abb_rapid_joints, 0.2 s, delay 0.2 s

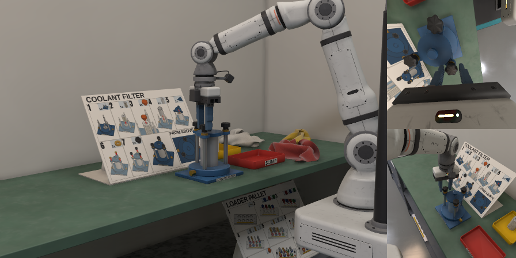R joints -29 12 102 0 67 -49, 473 233 173, 0 1 -100, -98 21 0, 36. Torso joints 415. Camera -603 1277 401, 72 -67 -16, -68 -73 -1
MoveAbsJ [-29.3,11.8,101.6,0.4,66.6,-48.7], vmax, fine, tool0;
g_MoveTo 36.3;
Set_torso [414.8];

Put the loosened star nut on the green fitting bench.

MoveAbsJ [-29.3,11.8,101.4,0.3,66.7,7.6], vmax, fine, tool0;
